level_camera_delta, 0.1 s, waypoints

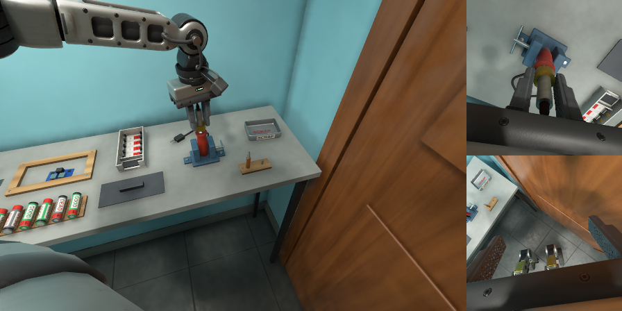R 263 -79 30, 21 87 45, 90 0 -43, 110. L -86 344 450, 0 100 0, -85 0 -53, 26. Base. Head 25 46. Camera 475, 0 72 70, 100 0 0

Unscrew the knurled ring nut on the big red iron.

R501500500499500501500 L500497500500440500474 B500500500 E499499
